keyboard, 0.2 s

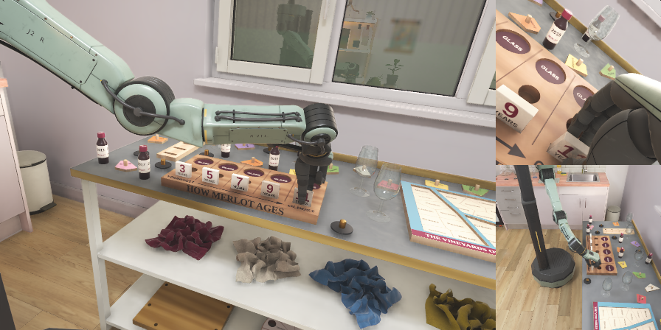R 183 376 749, 3 100 4, 32 -5 95, 22, tips 19 35 148, 30 76 150, 8 76 150, -13 50 74. Base. Camera 436, 3 38 93, 100 -8 0

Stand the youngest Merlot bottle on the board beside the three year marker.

> ring 0 -2 3
